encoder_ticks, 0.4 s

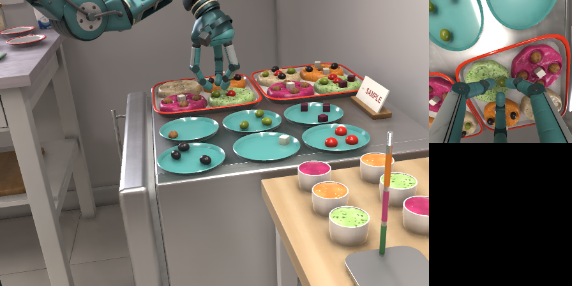R joints -48 34 72 -40 -97 -107, 458 321 905, 0 0 -100, -84 55 0, 22, tips 0 -20 152, 16 9 153, -16 9 152. Torso joints 727. Base. Camera 601 -752 1235, -14 90 -41, 99 11 -8
1498,2433,2869,1596,946,835,22,0,-20,152,16,9,153,-16,9,152,727,0,0,2048

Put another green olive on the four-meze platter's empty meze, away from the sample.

1576,2405,2936,1655,1042,645,24,0,-21,152,18,11,153,-18,10,152,727,0,0,2048
